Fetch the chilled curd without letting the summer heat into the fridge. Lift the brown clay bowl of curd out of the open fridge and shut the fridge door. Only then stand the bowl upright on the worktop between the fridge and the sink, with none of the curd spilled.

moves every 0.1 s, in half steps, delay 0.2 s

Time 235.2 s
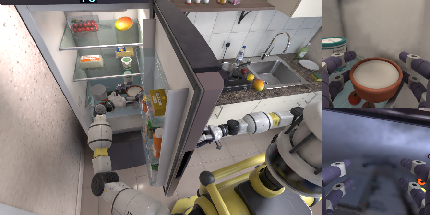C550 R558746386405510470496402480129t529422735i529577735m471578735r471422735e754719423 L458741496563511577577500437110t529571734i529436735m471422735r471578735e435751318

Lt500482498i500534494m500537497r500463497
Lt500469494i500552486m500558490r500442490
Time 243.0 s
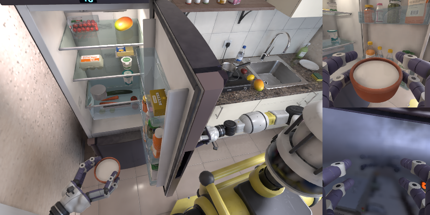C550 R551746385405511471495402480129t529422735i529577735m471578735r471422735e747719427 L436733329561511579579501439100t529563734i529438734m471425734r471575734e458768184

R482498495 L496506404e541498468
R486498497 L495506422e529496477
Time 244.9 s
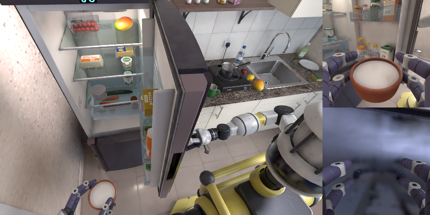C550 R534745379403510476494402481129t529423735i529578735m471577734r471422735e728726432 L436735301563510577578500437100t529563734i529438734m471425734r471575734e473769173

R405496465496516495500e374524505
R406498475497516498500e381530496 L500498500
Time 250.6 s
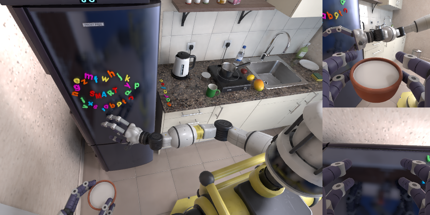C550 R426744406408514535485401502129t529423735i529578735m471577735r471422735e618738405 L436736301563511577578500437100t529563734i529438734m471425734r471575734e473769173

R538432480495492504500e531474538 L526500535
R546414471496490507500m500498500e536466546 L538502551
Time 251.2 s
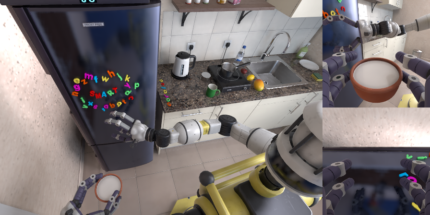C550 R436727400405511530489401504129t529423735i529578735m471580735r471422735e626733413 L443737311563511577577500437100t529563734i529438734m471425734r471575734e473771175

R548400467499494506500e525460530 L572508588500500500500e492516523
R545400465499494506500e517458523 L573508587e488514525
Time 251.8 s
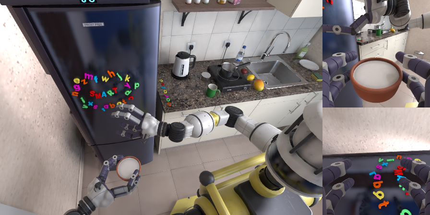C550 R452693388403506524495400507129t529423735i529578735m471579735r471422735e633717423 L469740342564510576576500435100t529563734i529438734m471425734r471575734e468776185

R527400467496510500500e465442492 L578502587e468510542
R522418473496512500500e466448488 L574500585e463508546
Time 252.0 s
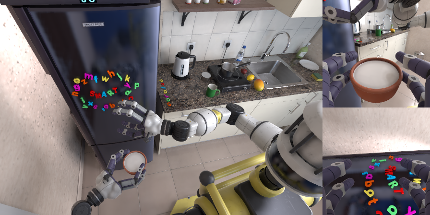C550 R454686386403506525496400507129t529423735i529578735m471578735r471422735e632715424 L474741348565510576576499435100t529563734i529438734m471425734r471575734e467777187

R513440480497510501500 L573500587e459506553
R507460488500508500500 L574498585e455504560
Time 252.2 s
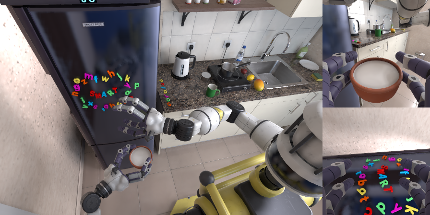C550 R457675383404507528496400509129t529423735i529578735m471578735r471422735e629708423 L482741358565510575576499435100t529563734i529438734m471425734r471575734e463778191

R503482495 L574498585e454504566
L575496588e453504577
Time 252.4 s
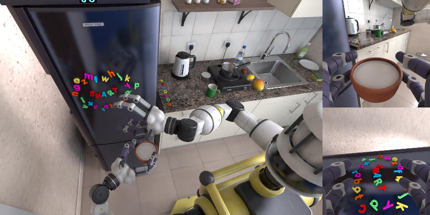C550 R459668381405507532496401510129t529423735i529578735m471578735r471422735e626703422 L491742367565510575576499435100t529563734i529438734m471425734r471575734e458779197

L572494588
L570490587502496501500
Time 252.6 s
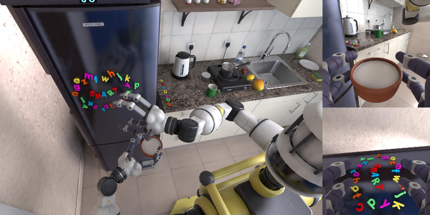C550 R459666380406508533495401510129t529423735i529578735m471578735r471422735e624701421 L499742376565510575576499435100t529563734i529438734m471425734r471575734e453779205

L569490586
L568488588500496500500
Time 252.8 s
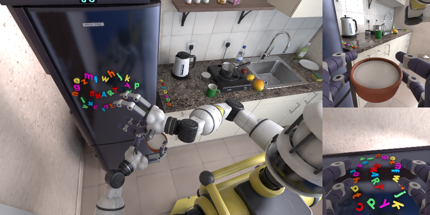C550 R459666380406508534496401510129t529423735i529578735m471578735r471422735e624701421 L507741386565510576576499435100t529563734i529438734m471425734r471575734e448780214

L569488594500496500500e505536622
L567486593500496500500e524544626
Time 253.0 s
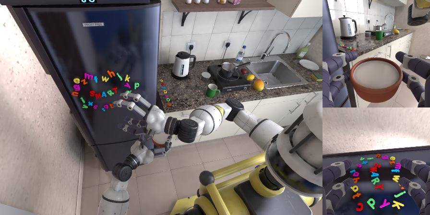C550 R459666380406507534496401510129t529423735i529578735m471578735r471422735e624702421 L514741395564510576577500436100t529563734i529438734m471425734r471575734e445781225

L566484592503494499500e540546625
L564484595e549542626
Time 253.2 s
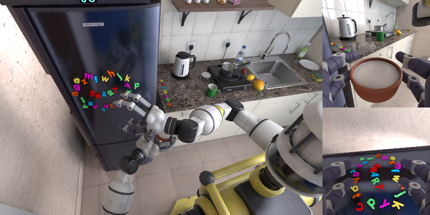C550 R459666380406507534496401510129t529423735i529578735m471578735r471422735e624702421 L523740407563511577577500437100t529563734i529438734m471425734r471575734e447787244

L563486597500494500500e557538623
L560484598500494500500e563530622
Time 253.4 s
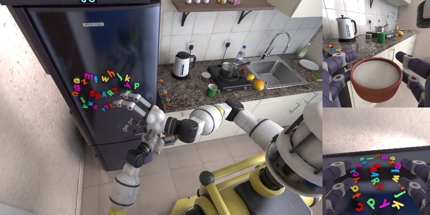C550 R459666380406507534496401510129t529423735i529578735m471578735r471422735e624702421 L530739417561510578579500438100t529563734i529438734m471425734r471575734e451792258

L558486597500494500500e566526615
L555488602503494499500e570520612
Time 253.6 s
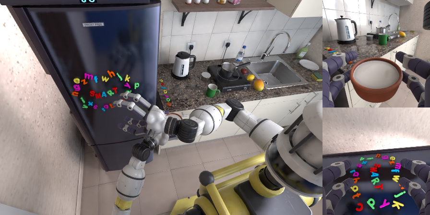C550 R459666380406507534496401510129t529423735i529578735m471578735r471422735e624702421 L535738425561510579579500439100t529563734i529438734m471425734r471575734e454793264

L553490603502494501500e569514607
L552490604500494500500
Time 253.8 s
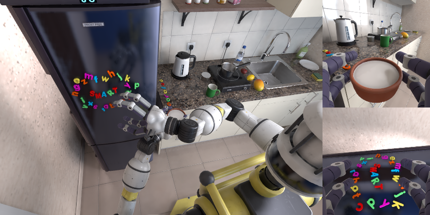C550 R459666380406507534496401510129t529423735i529578735m471578735r471422735e624702421 L541737435560511580580500440100t529563734i529438734m471425734r471575734e461796277

L547494604500494500500
L545498608501494498500
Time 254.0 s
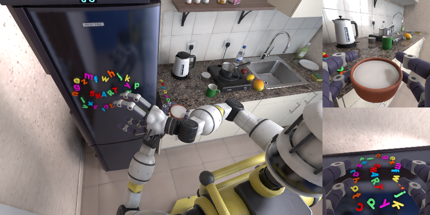C550 R459666380406507534496401510129t529423735i529578735m471578735r471422735e624702421 L547736446559511580581500441100t529563734i529438734m471425734r471575734e468797288

L543502608503492499500
L539504607e568490579
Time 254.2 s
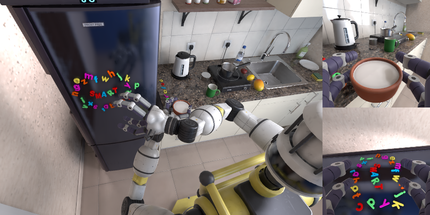C550 R459666380406507534496401510129t529423735i529578735m471578735r471422735e624702421 L553736460557511581582500442100t529563734i529438734m471425734r471575734e476795303

L534508599500494500500
L527510591
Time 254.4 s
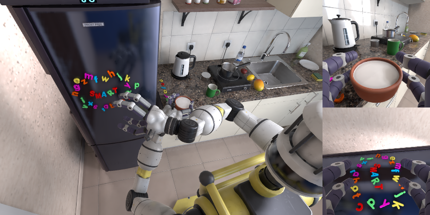C550 R459666380406507534496401510129t529423735i529578735m471578735r471422735e624702421 L558737472556510582583500444100t529563734i529438734m471425734r471575734e482794312

L523512574
L517510560
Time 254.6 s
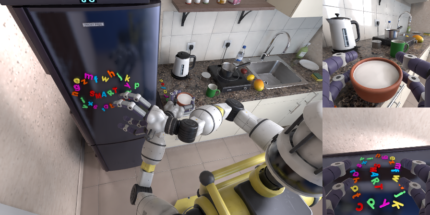C550 R459666380406507534496401510129t529423735i529578735m471578735r471422735e624702421 L561738479556510582583500444100t529563734i529438734m471425734r471575734e485793315

L511504538
L505502524
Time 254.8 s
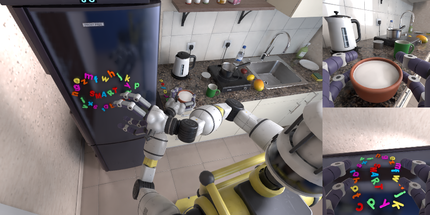C550 R459666380406507534496401510129t529423735i529578735m471578735r471422735e624702421 L563739488555510583583499444100t529563734i529438734m471425734r471575734e487791321

hold
L501496503
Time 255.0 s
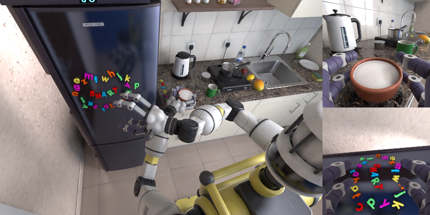C550 R459666380406507533496401510129t529423735i529578735m471578735r471422735e624702421 L565740493555510583583499445100t529563734i529438734m471425734r471575734e489789324

hold
hold
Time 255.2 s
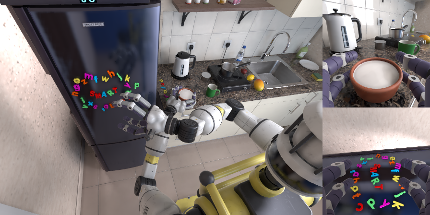C550 R459666380406507533496401510129t529423735i529578735m471578735r471422735e624702421 L565741494555510583584500445100t529563734i529438734m471425734r471575734e490789325

hold
hold
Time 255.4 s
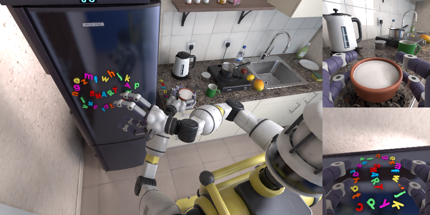C550 R459666380406507533496401510129t529423735i529578735m471578735r471422735e624702421 L565741494554510583584500445100t529563734i529438734m471425734r471575734e490789325

L500498500
L500504500
L500508500
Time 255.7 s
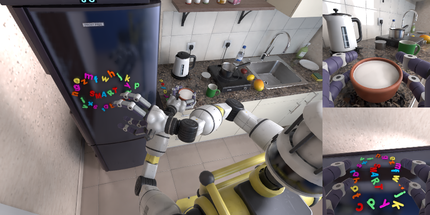C550 R459666380406507533496401510129t529423735i529578735m471578735r471422735e624702421 L565741494554510583584500445100t529563734i529438734m471425734r471575734e490789325

L500510500
L500508500
